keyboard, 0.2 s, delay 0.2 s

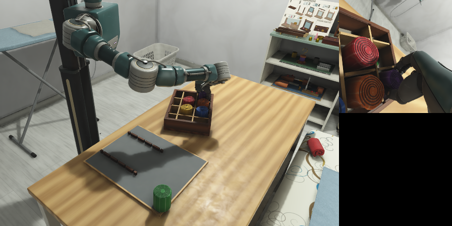R 187 620 1073, 21 94 26, -58 -9 81, 34, tips 17 21 125, 21 71 126, 4 70 126, -10 40 66, -21 39 59. Base. Camera 689, 2 56 83, 100 -4 0

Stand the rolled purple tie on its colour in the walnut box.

> z18 index 0 4 0 middle 0 4 0
